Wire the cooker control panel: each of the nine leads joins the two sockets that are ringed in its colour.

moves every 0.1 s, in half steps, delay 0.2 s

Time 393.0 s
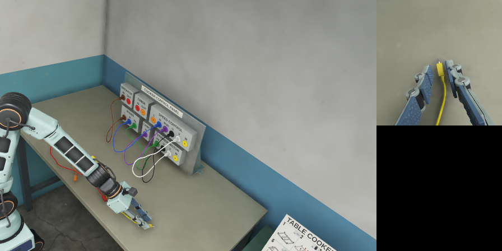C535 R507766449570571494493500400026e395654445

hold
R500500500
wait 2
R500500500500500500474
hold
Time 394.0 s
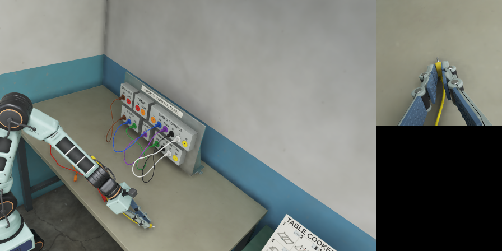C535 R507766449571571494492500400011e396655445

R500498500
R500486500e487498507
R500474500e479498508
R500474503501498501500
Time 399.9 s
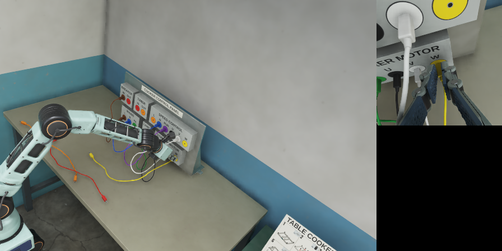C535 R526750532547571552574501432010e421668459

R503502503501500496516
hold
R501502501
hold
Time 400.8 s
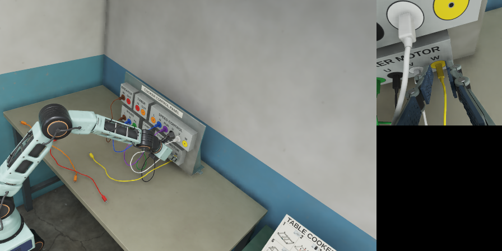C535 R527750532549570553574500432026e421668458

R468466464494500506500
R453462450490500510500
R437468435486500515500
R429480424481500517500
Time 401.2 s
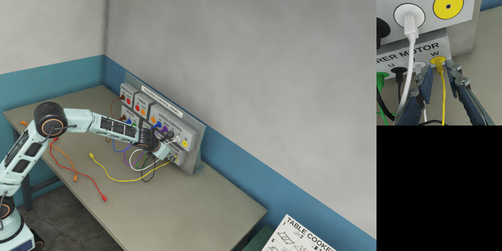C535 R523746528547572551574500432026e417664456

R426490421479500519500
R424494420481498517500
R425498431485488513500
R425500445490476510500
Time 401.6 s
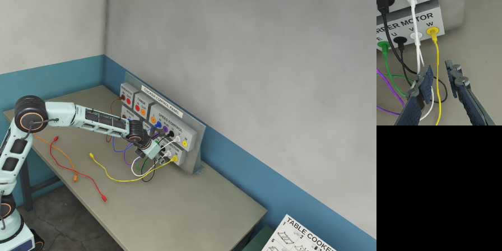C535 R508741513539582542574500432026e405658450

R433502464497468503500
R436502478504464498500
R436504492508464497500
R438506502508464497500
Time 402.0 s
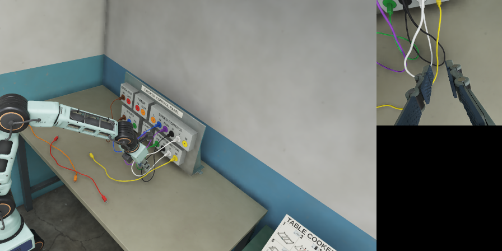C535 R493740501528587542583500444026e395654442

R439506511506464497500
R441506521503462500500
R444506530503462500500
R446508534504462501500
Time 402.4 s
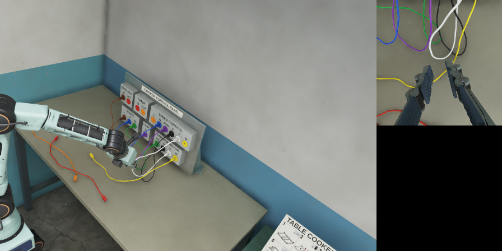C535 R479742501518583553595499469026e389653437

R449508537506462500500
R451508537507462501500
R450508538510462501500
R454508537511464503500
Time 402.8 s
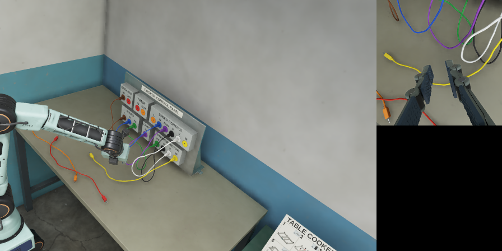C535 R467743507502581558600499497026e390653438

R454508537511464503500
R454508537513466504500
R453508538513464504500
R454508537510464504500
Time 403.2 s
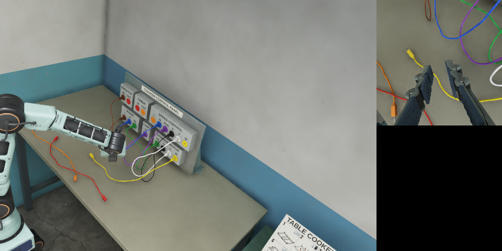C535 R457745515485577562597500524026e395654441

R454508537507464504500
R453508538503466503500
R458508535501470501500
R467506529501476501500
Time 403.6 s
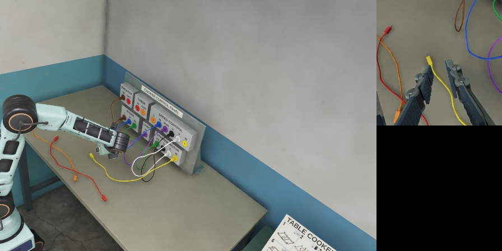C535 R447746523465571561587500550026e401656446

R474504522501482501500
R478502518500490500500
R483502512
R489502509500498500500
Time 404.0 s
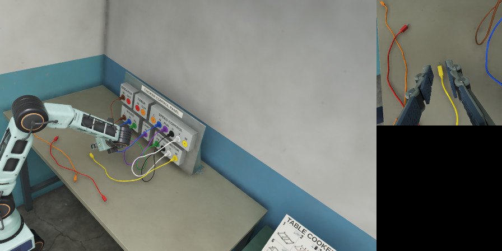C535 R439748530454570554576500565026e405658450

hold
R497500503
R499500501
hold
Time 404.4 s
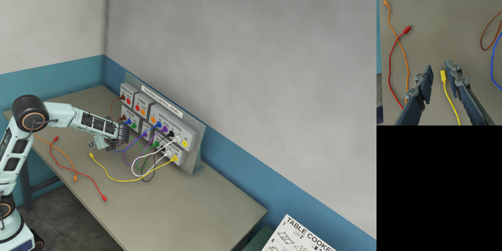C535 R436748532453571553574500567026e405658451

hold
R499510501500502500500
R494524503
R492544506500504500500
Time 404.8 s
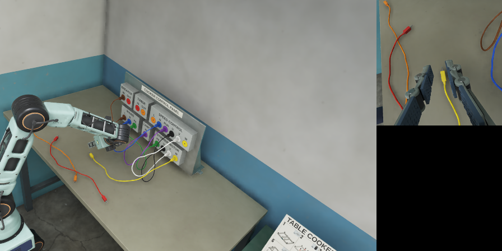C535 R436748532453571553574500567026e405658451

R492558509500506500500
R492556506
R494548503500504500500
R497536503
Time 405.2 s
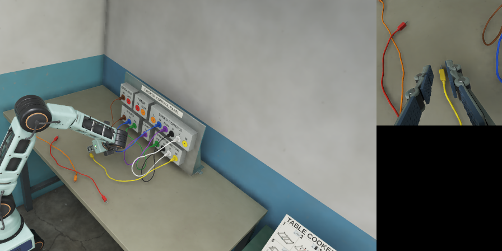C535 R434757533454571554576500565026e407659453

R499524501
R500514500
R500508500
R500506500
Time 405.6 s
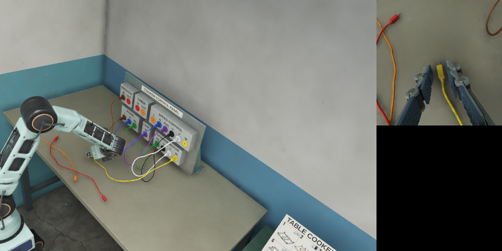C535 R434765534455570555577500563026e410661455

R500504500
hold
hold
R500500500501500499474
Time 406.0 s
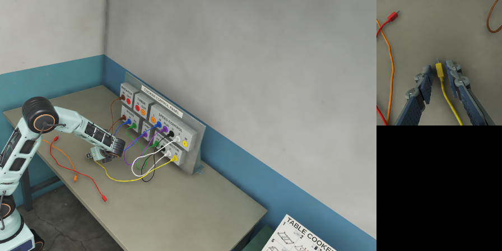C535 R434767534455570555577500563026e411662455

hold
hold
hold
hold
hold
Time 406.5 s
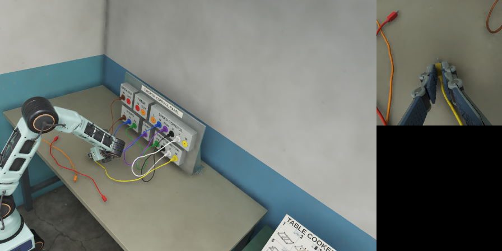C535 R434767534455570555577499563011e411661455

R500492500
R500480500
R507460496499502499500
R515436490499508501500
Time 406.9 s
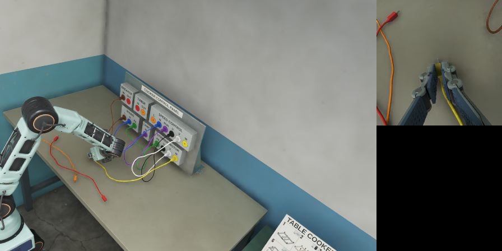C535 R434766534455570555577499563010e410661455

R529426481499518501500
R543436469500528500500
R551448463500534500500
R560456460500538500500
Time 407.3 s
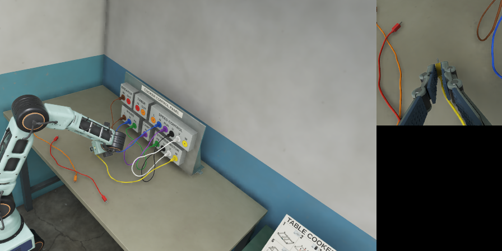C535 R437754532460571558582500558010e404658450

R563464460497538500500
R563470460496538499500
R567470459496538499500
R565470457496538499500
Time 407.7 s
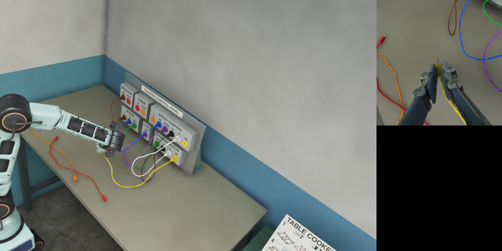C535 R450744523476571566594500534010e396654442

R565470457499538499500
R565468457501538499500
R564470459503538500500
R564470459503538500500
